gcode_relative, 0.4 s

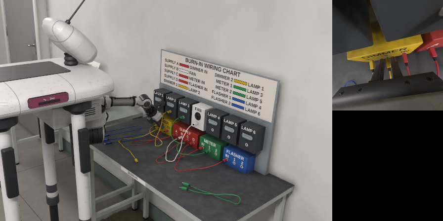R 868 282 48, 56 1 -83, 1 -100 0, 20. Camera -460 -1277 922, 62 70 -35, 76 -65 4

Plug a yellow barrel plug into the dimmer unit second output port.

G91 G1 X-6.1 Y-0.2 Z1.8 A0.0 B-0.5 C0.0 S24.6
